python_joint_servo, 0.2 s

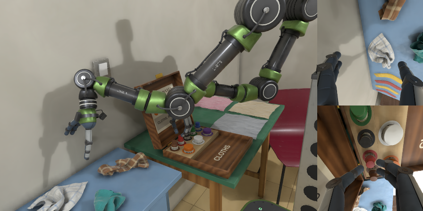R joints -59 20 87 -29 -78 -120, 405 254 871, -2 16 -99, -100 -3 1, 28, tips 0 -23 145, 12 22 147, -12 22 146. L joints 41 37 77 -30 -115 -46, 532 686 973, 33 34 -88, -94 6 -33, 126, tips 0 75 145, 12 -74 147, -12 -74 147. Torso joints 625. Base. Camera -220 948 1357, 69 -63 -34, -70 -71 -10
right.servo_j([-1.038, 0.354, 1.516, -0.498, -1.367, -2.101])
right.gripper.move(0.028)
right.move_thumb(0.000, -0.023, 0.145)
right.move_index(0.012, 0.022, 0.147)
right.move_middle(-0.012, 0.022, 0.146)
left.servo_j([0.713, 0.644, 1.346, -0.528, -2.003, -0.811])
left.gripper.move(0.126)
left.move_thumb(0.000, 0.075, 0.145)
left.move_index(0.012, -0.074, 0.147)
left.move_middle(-0.012, -0.074, 0.147)
torso.move(0.625)
base.move(0.000, 0.000, 0.000)

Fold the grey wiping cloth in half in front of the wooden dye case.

right.servo_j([-1.039, 0.362, 1.534, -0.496, -1.391, -2.114])
right.move_thumb(0.000, -0.024, 0.145)
right.move_index(0.012, 0.023, 0.147)
right.move_middle(-0.012, 0.021, 0.146)
